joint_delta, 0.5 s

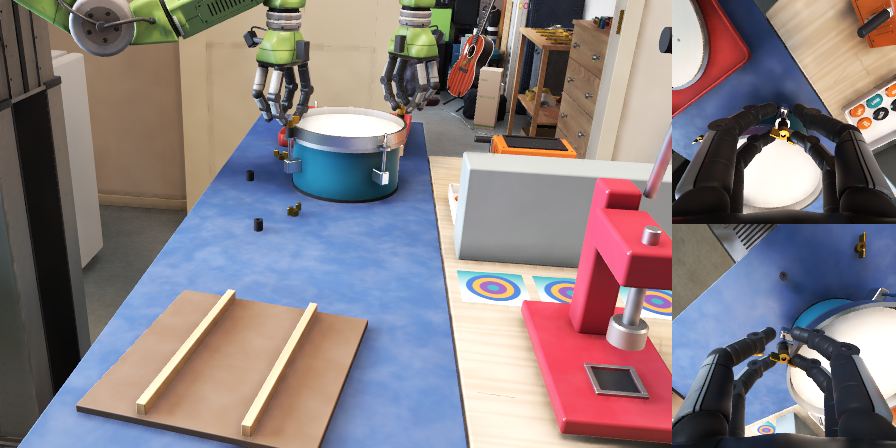R joints -20 -18 63 70 116 152 79, 443 -67 147, 0 0 -100, 54 84 0, 15, tips 18 -16 147, 18 15 146, -18 17 147, -18 -17 147. L joints -11 47 17 31 141 117 -67, 669 80 145, 0 0 -100, 78 -63 0, 15, tips 18 16 146, 18 -16 147, -18 -17 147, -18 16 147. Torso joints 833. Base. Camera 625 -1258 459, -6 92 -40, 100 8 4

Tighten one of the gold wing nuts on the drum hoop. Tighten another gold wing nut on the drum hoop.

R498505501493500500588501t500500499i500500500m500490497r500512496 L500504489510498504498501i500500500m500508497r500489497 B500500500
